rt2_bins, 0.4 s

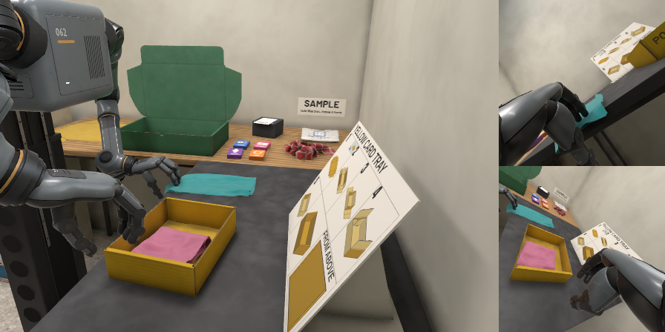R 416 -432 175, 14 15 -98, 64 74 21, 34, tips 17 21 123, 26 72 125, 6 71 125, -15 72 121. L 286 125 5, 72 3 -69, -69 -4 -72, 64, tips 11 20 118, 25 -61 125, 6 -61 125, -14 -60 121. Base. Camera 680 -813 444, -14 92 -35, 99 16 1

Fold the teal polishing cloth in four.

0 128 128 128 128 128 128 164 128 128 128 128 128 128 128 128 128 128 128 128 125 128 128 128 128 128 86 128 128 128 128 128 128 128 128 128 128 128 128 128 128 128
